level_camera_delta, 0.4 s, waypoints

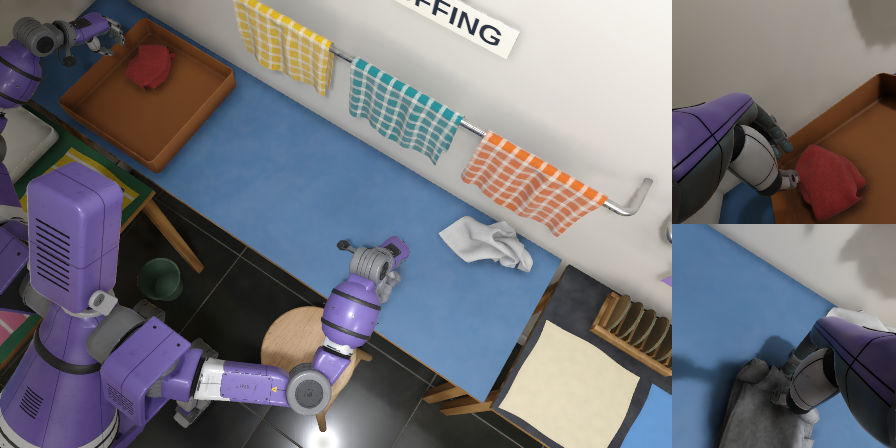R 140 1323 403, -5 100 -5, 72 7 69, 2, tips 15 34 125, 21 51 126, 2 51 126, -13 48 122. L -571 1174 945, 15 97 19, -60 25 -76, 22, tips 15 -28 124, 21 -65 125, 4 -65 125, -13 -65 122. Base. Camera 2126, 1 93 35, 100 -1 0

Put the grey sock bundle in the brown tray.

R500469498505497495498t505540480i497475487m503487493r500499499 L500500500500500500501t500500500i500500500r500500500 B500500500
